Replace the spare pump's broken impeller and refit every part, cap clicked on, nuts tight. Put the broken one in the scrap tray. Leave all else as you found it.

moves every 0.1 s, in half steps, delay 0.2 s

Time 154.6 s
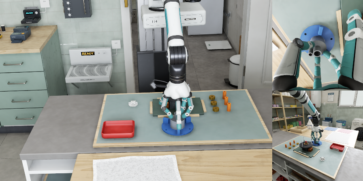C526 R529688583500600500596500526035t500474646i604466636m515520646r485520646l397467637e528571669

Rl495498496
R498492501i502500498
R498480501i501500499l499500499
R499462503500502500500
R500444506500508500500
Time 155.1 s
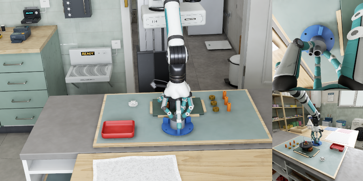C526 R529687583500600500596500526036t500474647i612464630m515521646r485521646l387463629e528571669

R499428515500518500500
R502418535500530500500
R504420560500540500500
R508434588500544500500
R508454607500546500500
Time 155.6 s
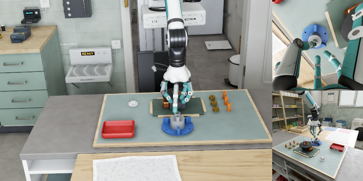C526 R530671587500600500600500510036t500474647i613464629m515521646r485521646l387463629e528558674

R510474617502546499500
R511490615502546499500
R511502602502540499500
R507512580502532499500
R503524552502522499500
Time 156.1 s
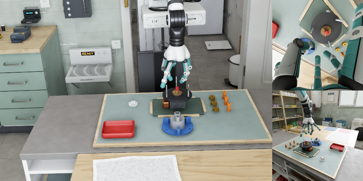C526 R533662615500600499595500468036t500474647i613464629m515521646r485521646l387463629e530534691

R501534527502514499500
R498538511
R498538505
R499536503
R499536503
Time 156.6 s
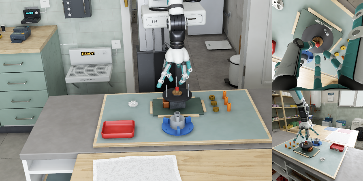C526 R534670625500600500589500454036t500474647i613464629m515521646r485521646l387463629e530532694

R499534503
R498526501
R498512501
hold
hold
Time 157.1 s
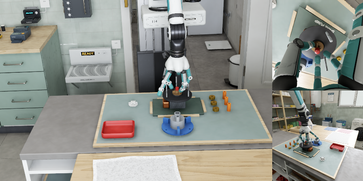C526 R534679625500600500589500455036t500474647i613464629m515521646r485521646l387463629e531537689

hold
Rt500503500m498498500r501498500
Rt500505500m497496500r502497500
Rt500505500r502496500
Rt500505500m497496500r503496500
Rt500505500m497496500r503496500
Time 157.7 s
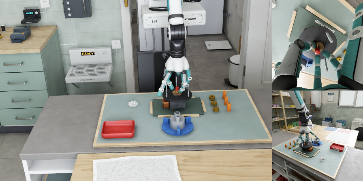C526 R534679625500600500589500455030t500477647i613464629m513518647r486519646l387463629e531537689

Rt500505500m497496500r503496500
Rt500505500m497496500r503496500
Rt500505500m497496500r503496500
Rt500505500m497496500r503496500
Rt500500499m497495500r503496500
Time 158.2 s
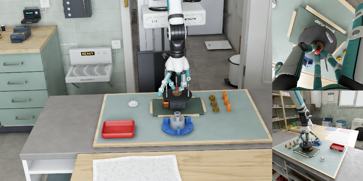C526 R534679625500600500589500455016t500485647i613464629m509513647r490513647l387463629e531537689

Rm499499500r503496500
Rt500512493i498500501m494492494r505493495l502500502
Rt500524486i494502505m488485487r510486488l504501504
Rt500532477i494502505m484478480r515479480l506502505
R499496503i494502505r515479481l506502505
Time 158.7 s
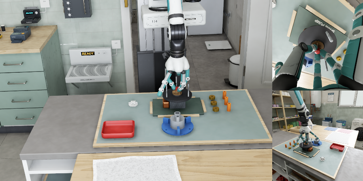C526 R534679625500600500589500455010t500486646i611464630m507510647r492510647l388463630e531537689

R499490503i494502505l506502505
R499486503i494502504l506502505
R499484503t500529478i494502504l506502504
R499486503i494502504m486477481l506502504
R499480503i493502504l506502504
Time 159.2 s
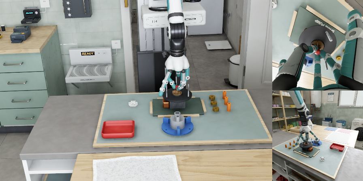C526 R534678625500600500589500455008t500488646i602467638m506510646r493510646l397466637e530536689

R499480503i493502504l507502504
Ri493502504
R497496503
Ri496501502l504502502
hold
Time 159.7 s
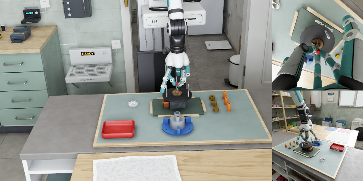C526 R534674625500600500589500455008t500488646i592470643m506510646r493510646l406469643e530534691

R498490501t500526481i498501501m488478483r513481484l504501502
R498470501t500524484m489480485r512483486
R496454501500498500500t500523485m490481486r511484487
R487452500500488500500t500522486m491482487r510485488
R468460494500474500500t500521486m491483488r509486489
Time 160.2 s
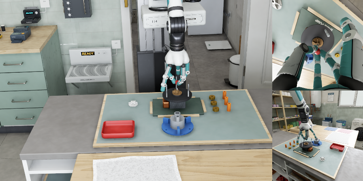C526 R534670625500600500589500455008t500488646i589471645m507510646r493510646l411471645e530533693

R440474485500456500500t500521486m491484488r509486490
R412488480500440500500t500521487r509487491
R394502476500428500500t500520487m491485489r508487491
R389518473500422500500
R391544475500418500500
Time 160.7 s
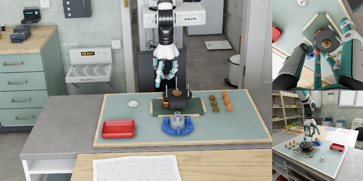C526 R519663621500600500600500490008t500487647i589471645m507509646r493510646l411471645e525530696

R403570477500416500500t500520488
R424592484498416501500
R447604489498418501500
R470602494498426501500
R485588499498440501500
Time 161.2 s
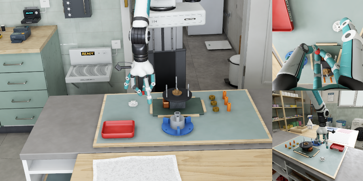C526 R495680615501600501579499561008t500487647i589471645m507509646r492509646l411471645e512543686

R496566501498458501500
R501544502498474501500
R501526502
R501516502
R501508502498500501500m492485490r509488491
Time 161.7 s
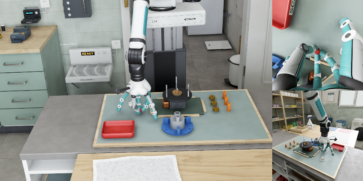C526 R492699614501600501547499588008t500487647i589471645m507509646r492509646l411471645e507557677

hold
hold
Rt500513492m495490493r506492494
Rt500503499m498497499r501498499
Rt500499500m500500499r499500500
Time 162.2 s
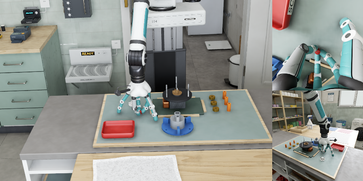C526 R492701614500600500547500588009t500488647i589471645m507510646r493510646l411471645e507559677

Rm500500499
Rt500499500m500500499r500500499
Rt500498500m501500500r500500499
Rt500495500m502502500r498502499
Rt500490500i510497495m505506500r495506500l490497495
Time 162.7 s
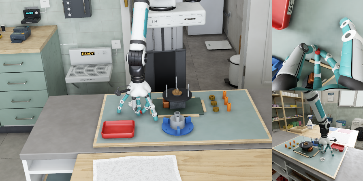C526 R492701614500600500547500588012t500487647i589471645m508512647r491512646l411471645e507559677

Rt500486500i513496492m508510500r493509500l485496491
Rt500482500i513496492m511514500r493510501l486496491
Rt500481500i513496491m512516500r493510501l488496491
Rt500485500i510497493m510513500l490497492
Rt500493500i508497493m503504501r496506501l492497494
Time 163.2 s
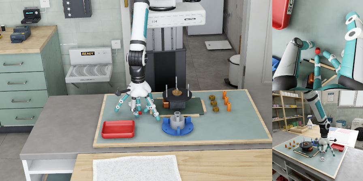C526 R492701614500600500547500588035t500473646i600468639m515520646r485520646l399467638e507559676

Rt500504501i505498495m498498501r497505501
Rt500508501m496495501
Rl499500499
R500500500t500501500m498498500r500501500
Rt500501500m497497500r501498500
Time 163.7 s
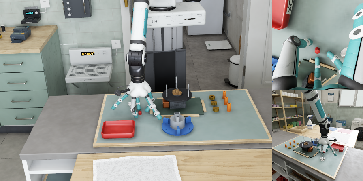C526 R492701615500600500547500588053t500466647i612464629m521529647r480528647l389464631e507559676

Rt500507498i499500502m495494498r504495498l499500499
Rt500514495i496501503m491489495r507490496l502501502
Rt500499500i498501502m498498499r500500501l501500501
Rt500494502i502500499r498503502l497499497
R499492503r497504502
R499480503r497503501
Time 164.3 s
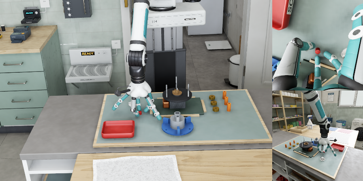C526 R492701614500600500547500588036t500476644i610464631m516522644r484522645l391465632e507559676

R501464502500506500500l497499497
R503442501500526500500r499501500
R506420504500548500500
R515400505500572500500
R530392508500588500500
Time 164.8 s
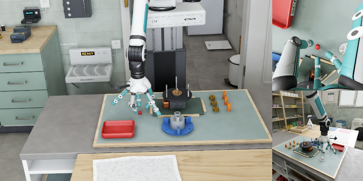C526 R492694614500600500554500584048t500468647i613464629m519526646r481526647l389464631e508554679

R551398512500594500500
R567412517502592499500
R581436520502588499500
R591456523502586499500
R598476525502586499500
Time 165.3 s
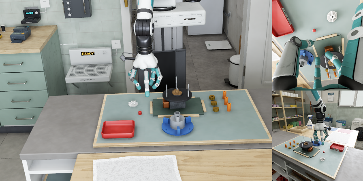C526 R502668617500600499597500523048t500468647i613464629m519526646r481526647l389464631e516536691

R600490524499586498500
R588504522499576498500
R568516518501562497500
R543528513501544497500
R517536507500524500500
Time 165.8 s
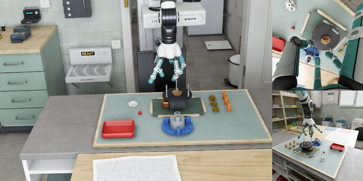C526 R527663622499600499586500449048t500468647i613464629m519526646r481526647l389464631e527529696

R503540503500508500500
R498538501
R496538501
R496538501
R497538503
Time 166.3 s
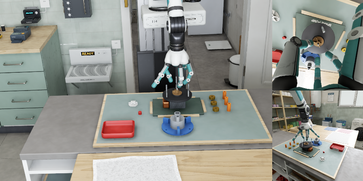C526 R533672624500600500573501432048t500468647i613464629m519526646r481526647l389464631e530534692

R499534503
R499524503
R499510503
hold
hold
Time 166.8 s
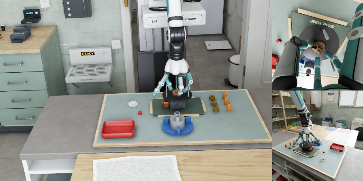C526 R533682624500600500574500432048t500468647i613464629m519526646r481526647l389464631e530539687

hold
Rt500503500m499498500r502497500l499500498
Rt500505500m498497500r503496500
Rt500505500r503496500
Rt500505500m498497500r503496500l497499497
Rt500505500m498497500r503496500
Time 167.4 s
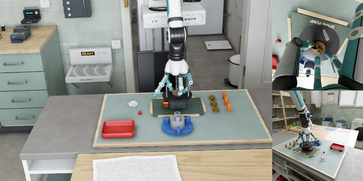C526 R533682624500600500574500432042t500472647i613464629m518524646r483524647l391465632e530539687

Rt500505500m498497500r503496500
Rt500505500m498497500r503496500
Rt500505500m498497500r503496500
Rt500505500m498497500r503496500
Rt500500499m497497501r504496500
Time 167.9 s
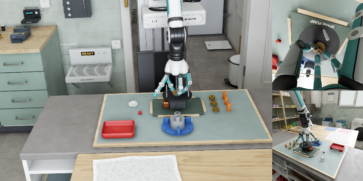C526 R533682624500600500574500432029t500479647i613464629m515520646r487518647l390465632e530539687

Rt500500499m500501500r504495500
Rm500500499r504495499
Rt500504499i499500500m498497498r501498498
Rt500508497i498500502m496494498r502496497l499499499
Rt500511495i494501505m495492497r504494495l502501502
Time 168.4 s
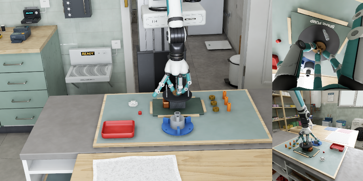C526 R533682624500600500574500432025t500479647i613464629m514519646r491514648l390465632e530539687

Rt500508496i494502505m496494497r503495497l505502504
R499492503i494502505m496494497l507502505
R498480501t500504498i494502505m498498499l506502505
R500470500i494502505m498498499r501499499l506502504
R500466500t500505498i494502504m498497499r502498499l506502504
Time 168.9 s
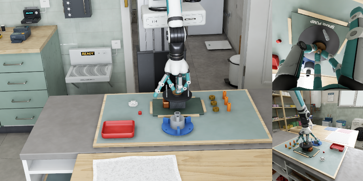C526 R533681624500600500574500432014t500484645i606466635m510514644r493509644l396466637e530539687

R500462500i494502504
R499458503t500503499i495502503r501499500l505501503
R496450501i494502503m499498499r500499500l505501503
R491444499
R474448488500496500500i496501502r501499499l502501501
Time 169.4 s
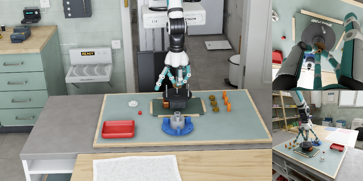C526 R533672624500600500574500432013t500485645i597468641m510514645r493509644l404469642e530534692

R451460470500492500500i496501502
R427474454500490500500
R405484442500488500500i498501501m498497499l501500500
R395492437500486500500
R392500434500486500500l502501501
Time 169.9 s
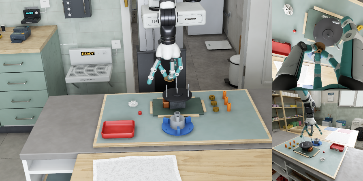C526 R521661616500600500577500437013t500485645i591470644m510514645r494509644l407470643e526531694

R394506433500488500500t500504498i499500500m498497498r501498499l502501501
R395514435500488500500t500505498m497496498r502497499l503501501
R397524437498486501500m497496497r502497498
R400534438498486501500m497495497
R407550441498486501500t500505497i500500501r503497498
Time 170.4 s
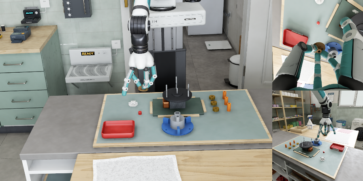C526 R493663598501600501585500447012t500486645i590471645m510514645r494509644l410471645e513545684

R416568447498486501500
R433580460499488503500
R457584475499490503500
R478574486498490501500
R492556494
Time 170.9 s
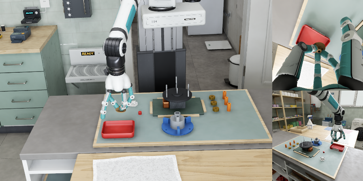C526 R471680584500600501591500458011t500486645i590471645m510513645r494509644l411471645e501572673

R500534500496496501500t500504498i501500499m497496498r501498499
Rt500503499m498497499r501499500
R501500502l499500500
Rr501499499
R501498502r502498498
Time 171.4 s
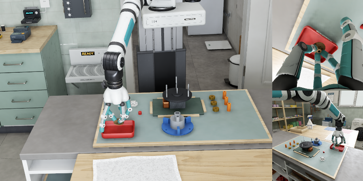C526 R470691583500600500593500462012t500486645i590471645m510514645r494509645l411471645e499585671

hold
hold
R503496503
hold
R503498501
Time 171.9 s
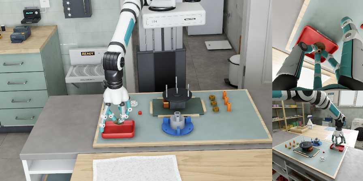C526 R469691583500600500593500462012t500486645i591471645m510514646r494509644l410471645e499585671

hold
hold
R497510499
R494524496
R497532497
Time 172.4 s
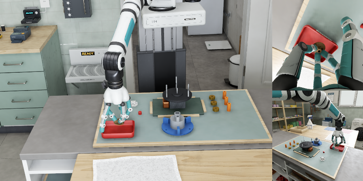C526 R470691582500600500592500462012t500486645i591471645m510514646r494509644l410471645e499585671

R498528501
R501522504
R501516504
R501508502
hold
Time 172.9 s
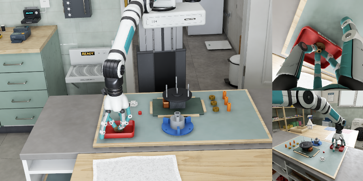C526 R469698582500600500593500462012t500486646i591471645m510514646r494509644l410471645e499593670

Rt500504498m497497498r501499500l499500500
Rt500505498l500500499
Rt500504498i499500500l501500500
Rt500501499i499500500m499499499r501499499
Rt500499500i501500500m501500500r500500499
Ri501500500m501501500l499500500
Rt500499500r499501500
Rt500499500m501502500r499502500
Rt500496500m502503500r498504500
Rt500491500i507498496m505507501r494508501l493498496
Rt500486500i513496492m506509501r492511502l487496492
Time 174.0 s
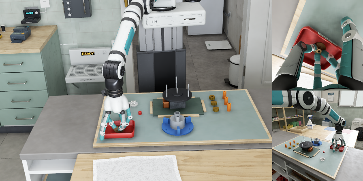C526 R469699581500600500593500462014t500484646i591471645m511514645r493509644l409471644e499594670

Rt500482500i515495491m507510501r491512502l485495490
Rt500485501i514495490r493509502l486495490
Rt500489501i510497492m502503501r496506501
Rt500498501i506498495l494498495
Rt500505500i503499497l497499497
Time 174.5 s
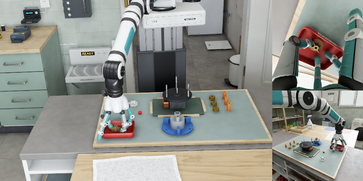C526 R469699581500600500592500462047t500465646i606466635m518525646r483523646l394466635e499594670

Rt500507500l498499498
R501496502
R501494502
R501484502
R501474504
